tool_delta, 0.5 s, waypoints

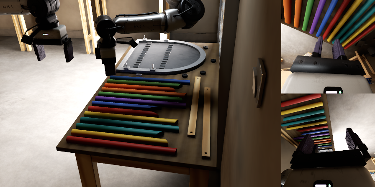R -309 371 910, 0 100 0, -97 0 24, 94. L -145 486 1022, 0 100 0, 11 0 -99, 31. Base. Camera 669, -3 50 86, 100 6 0

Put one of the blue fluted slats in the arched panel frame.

L515491526501500539500 B500500500
